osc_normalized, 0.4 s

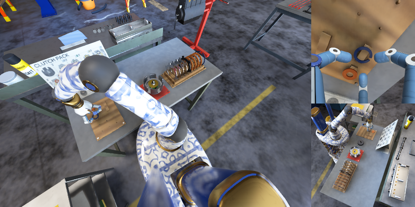R 410 372 50, -1 0 -100, -14 99 0, 46, tips 0 -32 133, 27 15 133, -27 16 133. Base. Camera -3 122 688, 42 -21 -88, -45 -89 0

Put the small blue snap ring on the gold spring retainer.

[0.016, 0.013, -0.174, 0.012, -0.006, 0.014, 0.35, 0.000, 0.000, 0.000, 0.000, 0.000, 0.000, 0.000, 0.000, 0.000, 0.000, 0.000, 0.000]
